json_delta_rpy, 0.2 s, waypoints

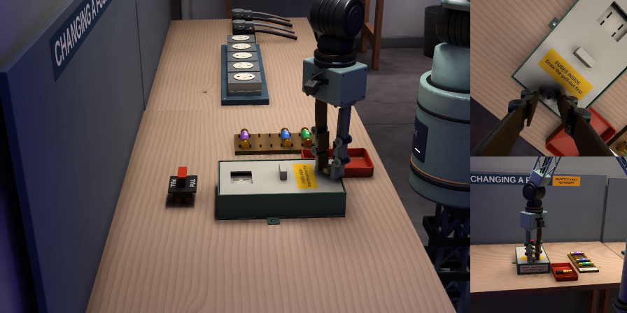R 476 460 91, 0 0 -100, 56 -83 0, 40. Camera 703 1812 756, -1 -90 -43, -100 2 -2

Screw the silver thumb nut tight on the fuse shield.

{"arm": {"position": {"x": 0.1, "y": -0.1, "z": 0.1}, "rotation": {"roll": 0.0, "pitch": 0.0, "yaw": -0.5}, "grip": 0.12}}
